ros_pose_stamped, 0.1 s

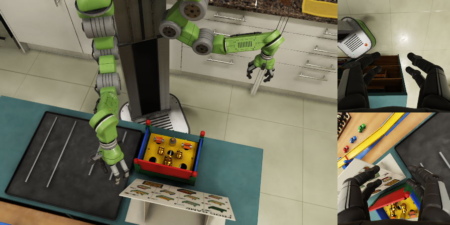R 591 -288 242, 38 -8 -92, -85 -42 -31, 60, tips 18 -38 146, 18 38 146, -18 37 146, -18 -37 146. L 261 504 131, 0 0 -100, 56 83 0, 59, tips 19 37 147, 18 -38 147, -18 -37 147, -18 38 147. Base. Camera 1027 -208 1363, -49 15 -86, 30 95 0
right_pose: {position: {x: 0.5908, y: -0.2878, z: 0.2415}, orientation: {x: -0.824, y: 0.532, z: -0.183, w: 0.072}}
right_gripper: {position: 0.0598}
right_thumb: {thumb_x: 0.0183, thumb_y: -0.0381, thumb_z: 0.1463}
right_index: {index_x: 0.0184, index_y: 0.0378, index_z: 0.1463}
right_middle: {middle_x: -0.0184, middle_y: 0.0372, middle_z: 0.1462}
right_ring: {ring_x: -0.0184, ring_y: -0.0375, ring_z: 0.1462}
left_pose: {position: {x: 0.2612, y: 0.5044, z: 0.1313}, orientation: {x: 0.290, y: 0.957, z: 0.000, w: 0.001}}
left_gripper: {position: 0.0592}
left_thumb: {thumb_x: 0.0187, thumb_y: 0.0375, thumb_z: 0.1468}
left_index: {index_x: 0.0184, index_y: -0.0377, index_z: 0.1467}
left_middle: {middle_x: -0.0184, middle_y: -0.0375, middle_z: 0.1466}
left_ring: {ring_x: -0.0184, ring_y: 0.0376, ring_z: 0.1466}
base: {forward: 0.0000, left: 0.0000, turn_left: 0.000}

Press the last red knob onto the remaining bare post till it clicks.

right_pose: {position: {x: 0.6029, y: -0.3270, z: 0.2473}, orientation: {x: -0.797, y: 0.566, z: -0.199, w: 0.075}}
right_gripper: {position: 0.0602}
right_thumb: {thumb_x: 0.0183, thumb_y: -0.0376, thumb_z: 0.1463}
right_index: {index_x: 0.0184, index_y: 0.0371, index_z: 0.1465}
right_middle: {middle_x: -0.0184, middle_y: 0.0375, middle_z: 0.1462}
right_ring: {ring_x: -0.0184, ring_y: -0.0372, ring_z: 0.1462}
left_pose: {position: {x: 0.2613, y: 0.5042, z: 0.1314}, orientation: {x: 0.290, y: 0.957, z: 0.000, w: 0.001}}
left_gripper: {position: 0.0597}
left_thumb: {thumb_x: 0.0187, thumb_y: 0.0377, thumb_z: 0.1468}
left_index: {index_x: 0.0184, index_y: -0.0380, index_z: 0.1461}
left_middle: {middle_x: -0.0184, middle_y: -0.0376, middle_z: 0.1467}
left_ring: {ring_x: -0.0184, ring_y: 0.0377, ring_z: 0.1467}
